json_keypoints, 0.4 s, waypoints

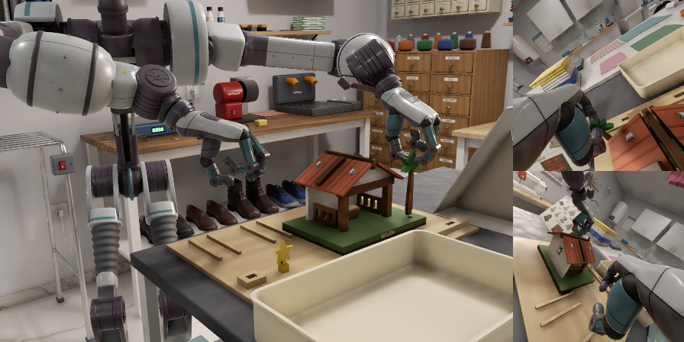R 590 217 133, 14 22 -97, 54 80 26, 14, tips 24 34 133, 26 83 135, 9 54 93. L 614 591 143, 7 3 -100, -87 -48 -8, 0, tips 24 -43 133, 27 -68 135, 9 -56 78. Camera 1518 12 396, -94 24 -24, 26 97 -3
{"right": {"points": [573.6, 191.0, 249.3, 581.0, 203.6, 128.9, 599.4, 231.2, 137.9], "thumb": [23.9, 33.6, 133.1], "index": [25.8, 82.7, 135.1], "middle": [8.9, 54.0, 93.1]}, "left": {"points": [605.7, 586.8, 262.4, 605.2, 585.7, 141.9, 622.7, 595.4, 143.5], "thumb": [24.3, -43.2, 132.9], "index": [27.4, -67.7, 135.4], "middle": [9.1, -56.2, 78.2]}}

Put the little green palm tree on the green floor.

{"right": {"points": [573.6, 191.3, 249.4, 581.0, 203.5, 129.0, 599.6, 231.2, 137.9], "thumb": [23.6, 33.2, 133.0], "index": [26.4, 82.0, 135.0], "middle": [8.9, 54.1, 92.3]}, "left": {"points": [605.3, 586.7, 252.6, 605.5, 585.9, 132.1, 623.2, 595.4, 133.8], "thumb": [25.1, -49.4, 130.2], "index": [28.4, -61.8, 132.1], "middle": [9.1, -56.2, 78.1]}}
